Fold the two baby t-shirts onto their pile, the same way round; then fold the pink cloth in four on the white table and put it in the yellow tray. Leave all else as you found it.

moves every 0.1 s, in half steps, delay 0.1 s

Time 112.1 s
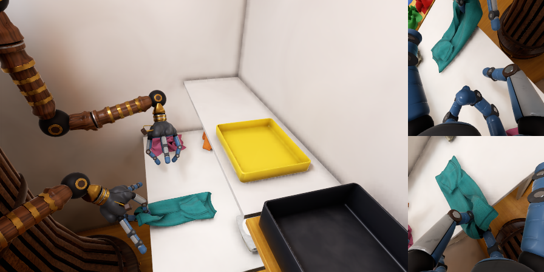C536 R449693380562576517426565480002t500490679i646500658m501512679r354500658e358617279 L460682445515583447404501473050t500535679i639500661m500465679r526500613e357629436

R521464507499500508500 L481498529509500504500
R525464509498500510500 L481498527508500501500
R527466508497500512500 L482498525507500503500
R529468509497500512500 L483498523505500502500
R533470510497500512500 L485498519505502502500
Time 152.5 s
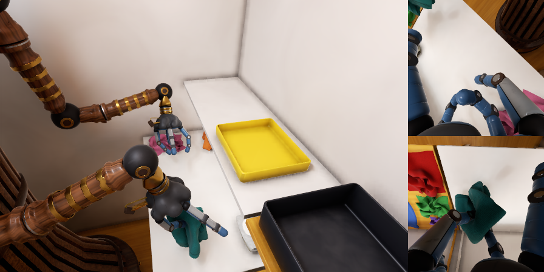C536 R490662354534594508549475583006t500490679i646500658m502516681r354500658e372628315 L466679457514585449403500474064t500509676i639500661m500425679r526500613e362627447

R509500495513530499500
R509498495514530498500
R511498496515530496500e492498512
R510500498516530494500
R514500498517528492500
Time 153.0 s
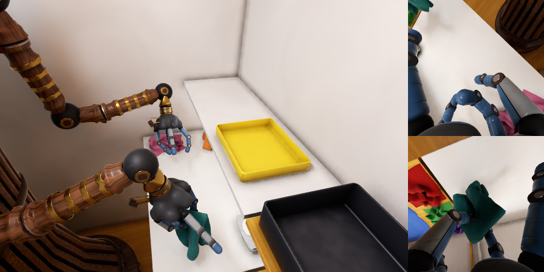C536 R493662353538592510570464561006t500490679i646500658m502516681r354500658e370627317 L466679457514585449403500474064t500509676i639500661m500425679r526500613e362627447

R515500500518526489500
R516502498519526487500
R518504499520524485500
R522504501519522482500
R519504502516518483500
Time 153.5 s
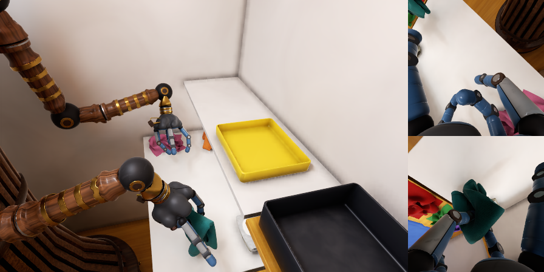C536 R499662354551585515578447535006t500490678i646500658m502516681r354500658e363626318 L466679456514585449403500474064t500509676i639500661m500425679r526500613e362627447

R514504502514514484500e479494493
R510502502510510487500
R506502501507506490500
hold
hold
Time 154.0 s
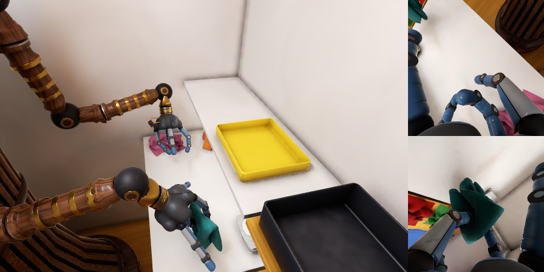C536 R503663354561577517574437521006t500490678i646500658m502516681r354500658e360625317 L466679457514585449403500474064t500509676i639500661m500425679r526500613e362627447

hold
hold
hold
hold
R498498499500502500500
hold
